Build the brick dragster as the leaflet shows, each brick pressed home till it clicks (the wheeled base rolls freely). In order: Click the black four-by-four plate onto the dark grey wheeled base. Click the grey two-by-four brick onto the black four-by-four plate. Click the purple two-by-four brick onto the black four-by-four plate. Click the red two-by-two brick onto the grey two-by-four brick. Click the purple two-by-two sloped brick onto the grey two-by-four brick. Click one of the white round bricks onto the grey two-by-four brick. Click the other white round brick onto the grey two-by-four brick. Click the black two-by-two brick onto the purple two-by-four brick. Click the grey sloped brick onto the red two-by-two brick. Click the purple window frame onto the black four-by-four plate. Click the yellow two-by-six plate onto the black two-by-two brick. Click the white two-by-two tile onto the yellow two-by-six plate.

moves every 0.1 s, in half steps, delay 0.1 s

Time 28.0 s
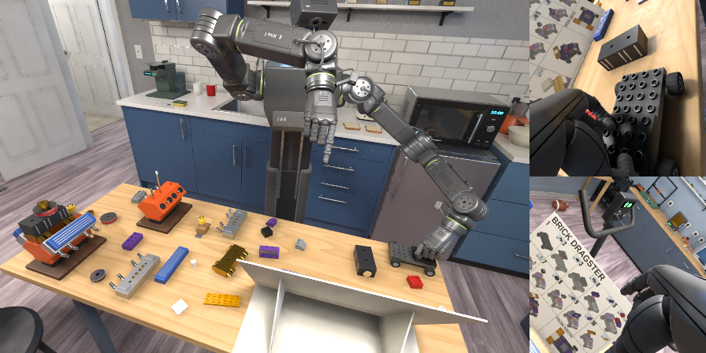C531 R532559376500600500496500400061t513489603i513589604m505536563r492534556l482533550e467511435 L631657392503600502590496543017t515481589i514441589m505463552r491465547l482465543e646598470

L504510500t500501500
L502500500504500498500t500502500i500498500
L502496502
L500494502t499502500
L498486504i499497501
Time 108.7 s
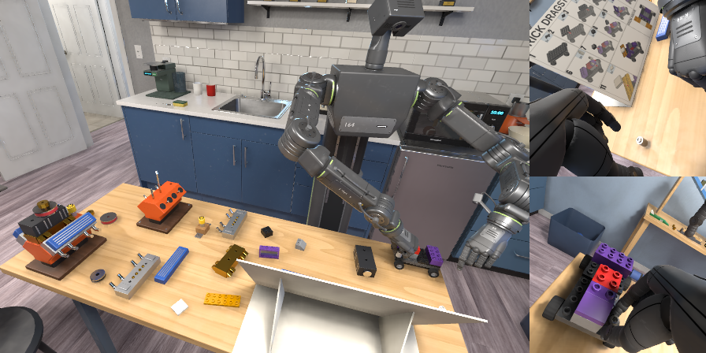C531 R610652392510597520592499461004t513529605i513552605m506538553r491536547l482535542e525573419 L635630364500600500584500554030t512490605i513432606m505464562r492466555l482467550e696587437

R496496502
R496490502
R498490500
hold
R500498502
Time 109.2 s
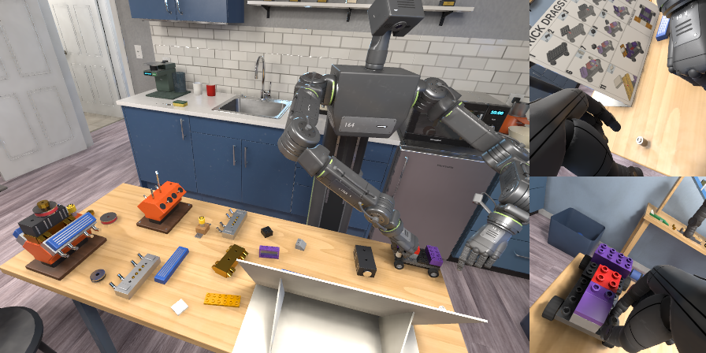C531 R610651392510597520592499461004t513529605i513552605m506538553r491536547l482535542e525572419 L635631364500600500584500553030t512490605i513432606m505464562r492466555l482467550e696587437

R500502504
R500506506
R498506504
R498506504
hold
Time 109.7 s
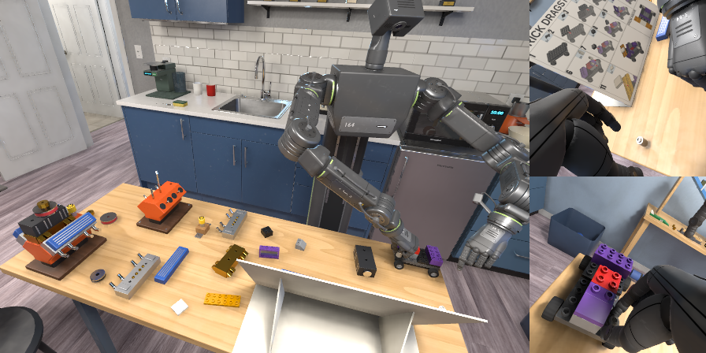C531 R610652392510597520592499461004t513529605i513552605m506538553r491536547l482535542e525573419 L635631364500600500584500554030t512490605i513432606m505464562r492466555l482467550e696587437

hold
R498502502
hold
hold
hold
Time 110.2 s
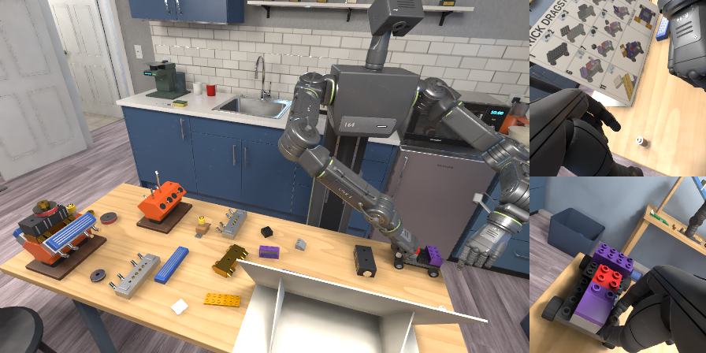C531 R610652392510597520592499461004t513529605i513552605m506538553r491536547l482535542e525573419 L635631364500600500584500554030t512490605i513432606m505464562r492466555l482467550e696587437

hold
R498496502
R498490502
R496490500
R496492500
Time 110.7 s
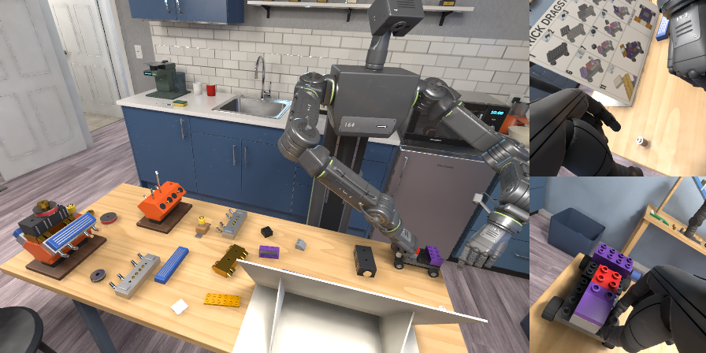C531 R610651392510597520592499461004t513529605i513552605m506538553r491536547l482535542e525573419 L635631364500600500584500553030t512490605i513432606m505464562r492466555l482467550e696587437

R496498502
R498502506
R498506506
R500506506
R500506504
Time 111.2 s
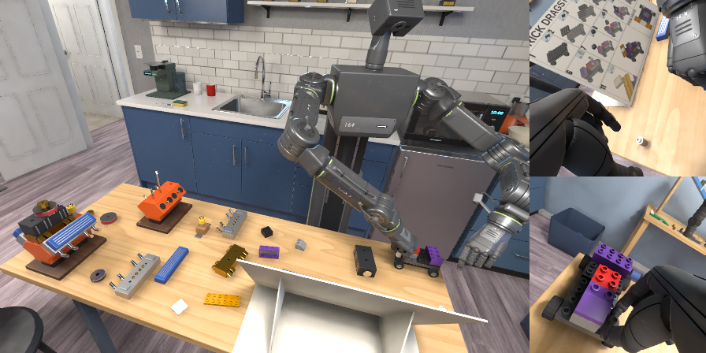C531 R610652392510597520592499461004t513529605i513552605m506538553r491536547l482535542e525573419 L635630364500600500584500554030t512490605i513432606m505464562r492466555l482467550e696587437

hold
hold
R498502502
hold
hold
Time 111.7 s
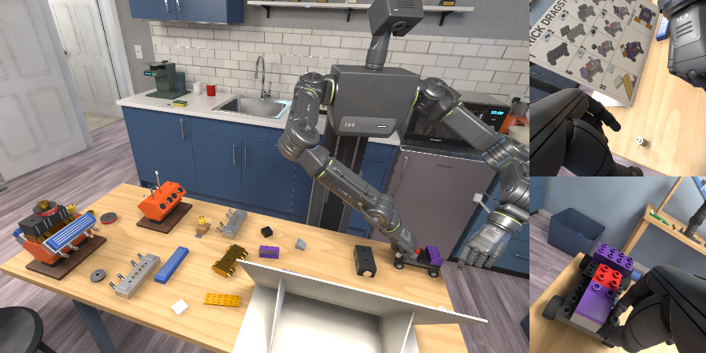C531 R610652392510597520592499461004t513529605i513552605m506538553r491536547l482535542e525573419 L635631364500600500584500554030t512490605i513432606m505464562r492466555l482467550e696587437

hold
hold
R498496504
R498490504
R498490502
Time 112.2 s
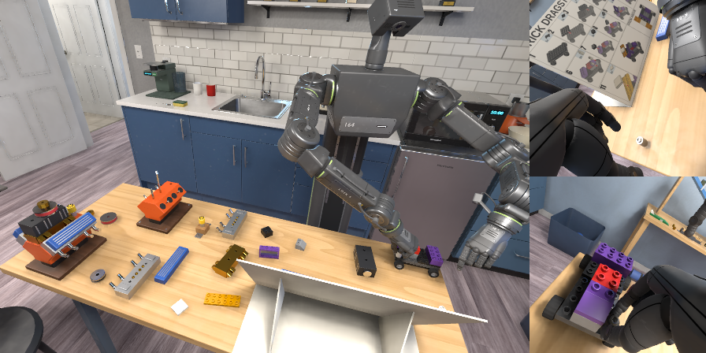C531 R610652392510597520592499461004t513529605i513552605m506538553r491536547l482535542e525573419 L635631364500600500584500554030t512490605i513432606m505464562r492466555l482467550e696587437

R498492500
R500498502
R500502504
R500506506
R498506504
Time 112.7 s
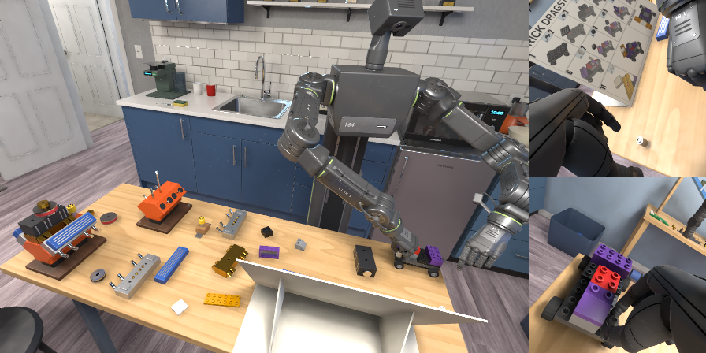C531 R610651392510597520592499461004t513529605i513552605m506538553r491536547l482535542e525573419 L635630364500600500584500554030t512490605i513432606m505464562r492466555l482467550e696587437

R498506504
hold
hold
R498502502
hold
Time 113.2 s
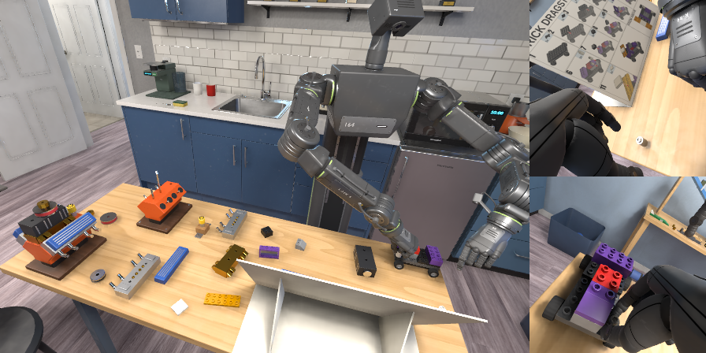C531 R610652392510597520592499461004t513529605i513552605m506538553r491536547l482535542e525573419 L635630364500600500584500554030t512490605i513432606m505464562r492466555l482467550e696587437

hold
R498496502e504496498
R498490502e500492498
R498490500e502496498
R498492500
